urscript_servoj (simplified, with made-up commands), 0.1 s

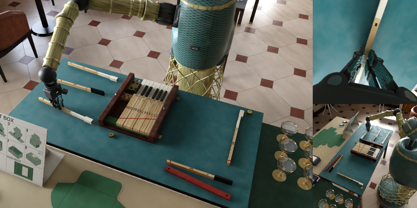R joints 127 64 27 83 -69 -66 107, 725 -672 836, -1 0 -100, 98 -19 -1, 11. Torso joints 587. Base. Camera 1642 158 2050, -66 -18 -73, -28 96 2
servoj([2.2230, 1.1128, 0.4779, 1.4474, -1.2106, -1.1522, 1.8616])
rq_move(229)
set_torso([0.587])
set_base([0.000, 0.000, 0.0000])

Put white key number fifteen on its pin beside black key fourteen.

servoj([2.2891, 1.1211, 0.4818, 1.4598, -1.2139, -1.2185, 1.8594])
rq_move(255)
set_base([0.000, 0.000, -0.0002])
